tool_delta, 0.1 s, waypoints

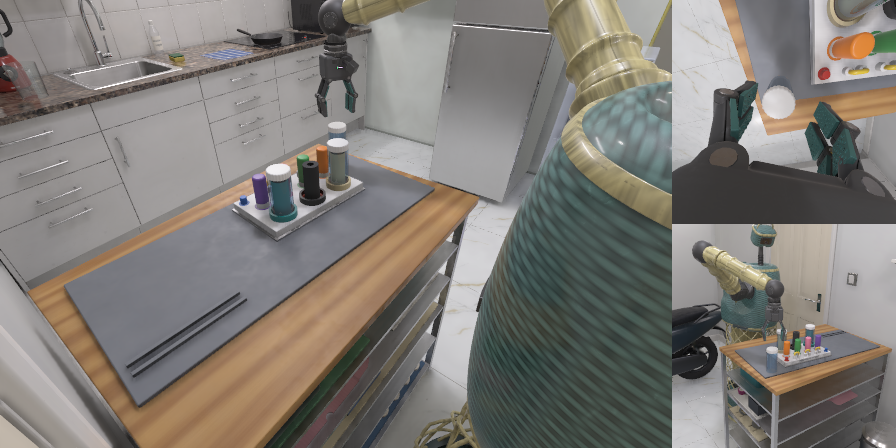R -5 357 1054, 0 100 -1, -93 0 -37, 74. Base. Camera 546, -1 60 80, 100 2 0

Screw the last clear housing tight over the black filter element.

R491497514500499496500 B500500500
